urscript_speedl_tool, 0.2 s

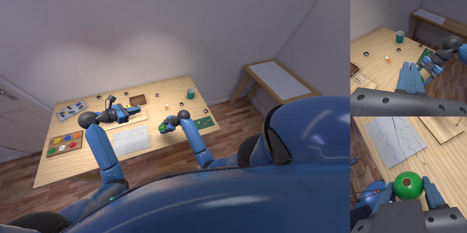R -87 752 368, -61 79 4, 6 -1 100, 59. L -207 525 370, 67 47 58, 66 0 -75, 2. Base. Camera 1704, 0 85 53, 100 0 0

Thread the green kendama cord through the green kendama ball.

speedl(in_tool([0.000, 0.000, 0.000, 0.00, 0.00, 0.00]), a=5) # right
rq_move(123) # right
speedl(in_tool([0.000, 0.000, 0.000, 0.00, 0.00, 0.00]), a=5) # left
rq_move(254) # left
set_base([0.000, 0.000, 0.00])
